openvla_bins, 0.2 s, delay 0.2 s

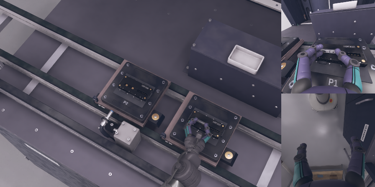R -142 511 810, 6 46 89, 51 -78 37, 83, tips 0 -50 96, 8 49 97, -8 49 97. L 173 88 1080, 31 -73 61, 93 37 -3, 23, tips 0 19 96, 8 -15 96, -8 -15 96. Camera 1976, -6 -46 -89

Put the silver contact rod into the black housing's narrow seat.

128 128 128 128 128 128 255 128 128 128 128 128 128 128 128 128 128 128 128 128 128 128 105 128 132 129 128 123 127 128 123 127
